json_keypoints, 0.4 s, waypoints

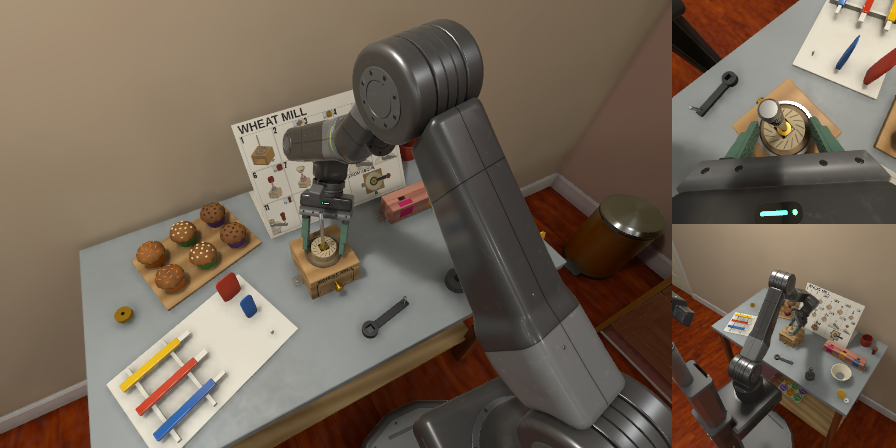R 552 144 103, -46 29 -84, 54 84 0, 72. Base. Camera 116 281 764, 58 -22 -79, -38 -93 -1
{"arm": {"points": [606.7, 108.6, 203.5, 526.9, 105.2, 102.9, 576.4, 182.3, 102.7]}, "base": [0.0, 0.0, 0.000]}

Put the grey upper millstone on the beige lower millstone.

{"arm": {"points": [622.2, 90.0, 240.0, 542.3, 86.9, 139.5, 592.2, 163.8, 139.3]}}
